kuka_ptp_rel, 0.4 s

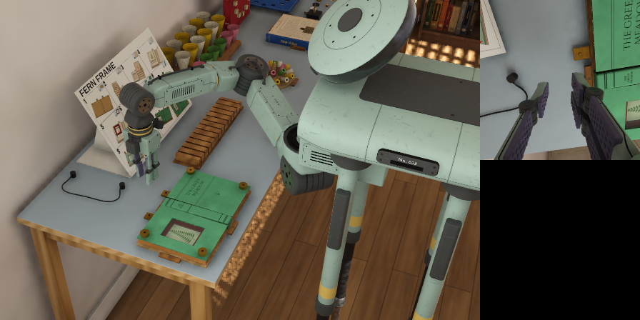R joints 49 102 -77 111 106 -98 -16, 665 62 92, -1 0 -100, -98 18 1, 30. Torso joints 601. Base. Camera -61 1188 1220, 28 -72 -63, -93 -38 1

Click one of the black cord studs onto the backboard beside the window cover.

PTP_REL {A1 -5.81, A2 -1.61, A3 -4.33, A4 -13.15, A5 -4.26, A6 0.85, A7 -3.13}
